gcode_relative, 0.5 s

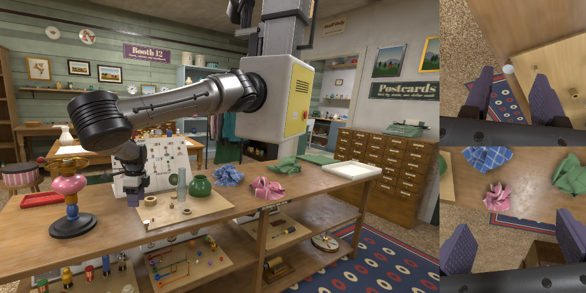R 351 -434 587, 0 0 -100, 0 -100 0, 94. L 345 383 134, -1 0 -100, 59 -81 0, 44. Base. Camera -319 811 524, 56 -80 -23, -81 -58 6

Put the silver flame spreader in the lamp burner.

T2 G91 G1 X-25.0 Y-16.0 Z-49.2 A0.2 B-0.5 C0.0 S44.5
